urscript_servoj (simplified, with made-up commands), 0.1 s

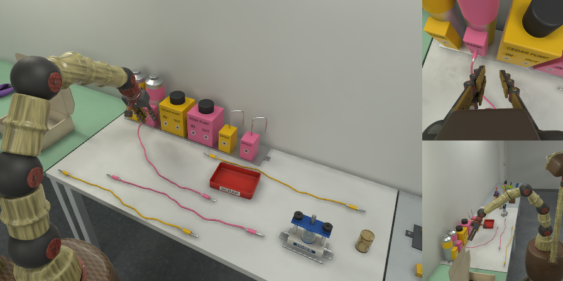R joints -13 11 21 91 -4 30 -1, 711 144 124, 45 6 -89, 28 -96 7, 33. Torso joints 46. Base. Camera -202 -669 954, 68 38 -63, 48 -88 0
servoj([-0.2222, 0.1897, 0.3719, 1.5826, -0.0752, 0.5258, -0.0213])
rq_move(191)
set_torso([0.046])
set_base([0.000, 0.000, 0.0000])

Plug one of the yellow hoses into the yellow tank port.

servoj([-0.1813, 0.1042, 0.4158, 1.6808, -0.0895, 0.3586, -0.1670])
